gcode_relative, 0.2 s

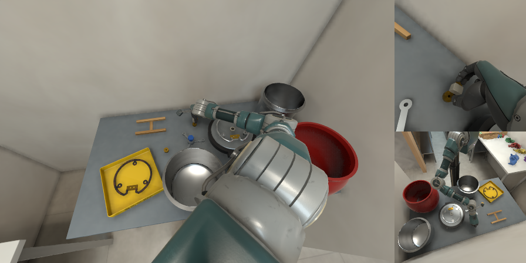R 484 -462 44, 0 -1 -100, 80 -60 0, 34, tips 15 22 124, 23 72 126, 6 71 125, -10 40 66, -21 39 60. Base. Head -48 56. Camera 100 -59 734, 37 -41 -83, -74 -67 0

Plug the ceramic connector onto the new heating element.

G91 G1 X0.1 Y-0.1 Z-4.6 A0.0 B0.0 C0.0 S33.8
